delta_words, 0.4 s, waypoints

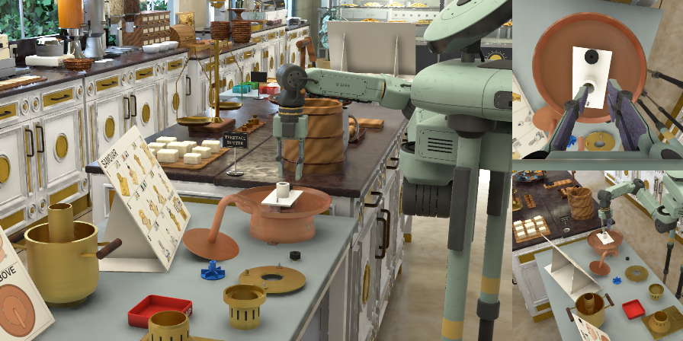R 90 498 1935, 0 100 -1, 98 0 -18, 33. Base. Camera 668, 0 25 97, 100 0 0

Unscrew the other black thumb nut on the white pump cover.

R left 1 down 32 away 55 cw 37 B500500500
